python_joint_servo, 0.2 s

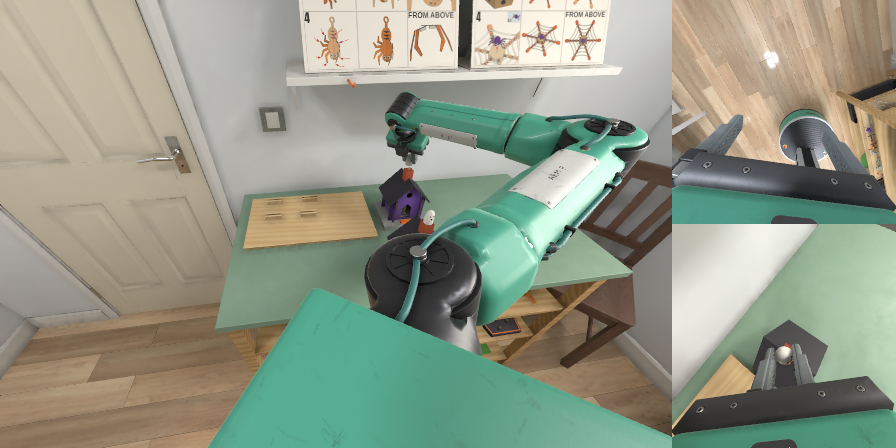R joints 76 122 -80 103 -117 83 84, 200 -856 243, -11 -55 -82, -98 18 1, 22. L joints 113 54 -100 94 -76 98 -140, 598 343 321, 0 0 -100, 0 -100 0, 110. Torso joints 642. Base. Head -64 41. Camera 89 -77 621, 33 -68 -66, -90 -44 0
right.servo_j([1.325, 2.137, -1.389, 1.789, -2.050, 1.446, 1.467])
right.gripper.move(0.022)
left.servo_j([1.966, 0.947, -1.741, 1.643, -1.330, 1.706, -2.448])
left.gripper.move(0.110)
torso.move(0.642)
base.move(0.000, 0.000, 0.000)
head.move(-1.120, 0.721)

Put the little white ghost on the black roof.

right.servo_j([1.324, 2.137, -1.399, 1.781, -2.065, 1.438, 1.494])
right.gripper.move(0.010)
